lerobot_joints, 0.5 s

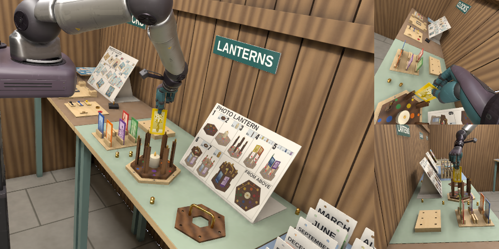R joints 54 73 58 106 -32 25 -67, 488 61 235, 2 9 -100, 30 95 9, 0, tips 15 40 124, 21 53 125, 3 51 125, -10 40 61, -19 35 59. Torso joints 976. Base. Camera -32 -948 646, 51 78 -37, 86 -48 16
{"j1.pos": 54.0, "j2.pos": 73.4, "j3.pos": 57.9, "j4.pos": 106.4, "j5.pos": -32.0, "j6.pos": 24.5, "j7.pos": -67.4, "grip.pos": 0, "thumb_x.pos": 14.5, "thumb_y.pos": 40.3, "thumb_z.pos": 123.8, "index_x.pos": 20.9, "index_y.pos": 52.8, "index_z.pos": 125.5, "middle_x.pos": 3.3, "middle_y.pos": 51.5, "middle_z.pos": 125.3, "ring_x.pos": -9.6, "ring_y.pos": 40.5, "ring_z.pos": 60.7, "little_x.pos": -19.3, "little_y.pos": 35.4, "little_z.pos": 58.6, "t1.pos": 975.8, "forward.pos": 0.0, "left.pos": 0.0, "turn_left.pos": 0.0}

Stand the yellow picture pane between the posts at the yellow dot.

{"j1.pos": 53.6, "j2.pos": 77.4, "j3.pos": 56.1, "j4.pos": 104.7, "j5.pos": -33.2, "j6.pos": 23.5, "j7.pos": -69.3, "grip.pos": 0, "thumb_x.pos": 18.2, "thumb_y.pos": 66.9, "thumb_z.pos": 111.2, "index_x.pos": 20.5, "index_y.pos": 37.8, "index_z.pos": 118.4, "middle_x.pos": 4.9, "middle_y.pos": 39.8, "middle_z.pos": 119.0, "ring_x.pos": -9.8, "ring_y.pos": 40.6, "ring_z.pos": 61.0, "little_x.pos": -18.8, "little_y.pos": 35.9, "little_z.pos": 58.7, "t1.pos": 975.8, "forward.pos": 0.0, "left.pos": -0.1, "turn_left.pos": 0.0}
